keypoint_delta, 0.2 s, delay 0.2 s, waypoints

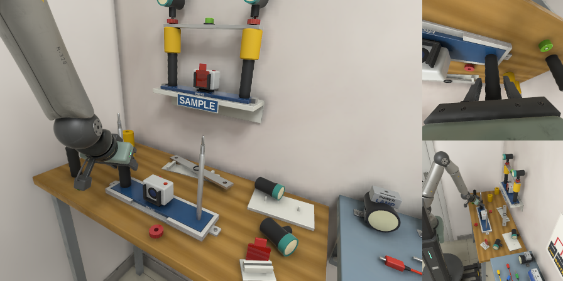R -224 314 533, 6 73 68, -100 0 9, 48. Base. Camera 394, 3 38 92, 100 -7 0

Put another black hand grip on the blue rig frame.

R500488494498502498498502498 B500500500
